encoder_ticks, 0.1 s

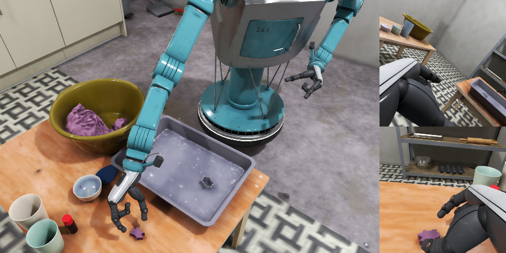R joints 59 32 -4 51 15 -38 67, 760 -530 49, 52 25 -82, 43 -90 0, 28, tips 20 18 125, 21 78 126, 6 44 74. L joints -30 38 -23 128 27 17 56, 313 98 111, 27 -93 -24, -96 -28 0, 72, tips 15 12 123, 15 -106 124, 6 -44 74. Torso joints 17. Camera 1152 -423 769, -71 9 -70, 12 99 0
2720,2407,2004,2628,2224,1615,2811,28,20,18,125,21,78,126,6,44,74,1704,2484,1788,3506,2350,2245,2690,72,15,12,123,15,-106,124,6,-44,74,17

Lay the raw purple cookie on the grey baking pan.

2727,2402,2001,2608,2221,1629,2808,27,21,18,125,21,76,126,6,44,74,1704,2484,1788,3506,2350,2245,2690,72,15,12,123,16,-106,124,6,-44,74,17
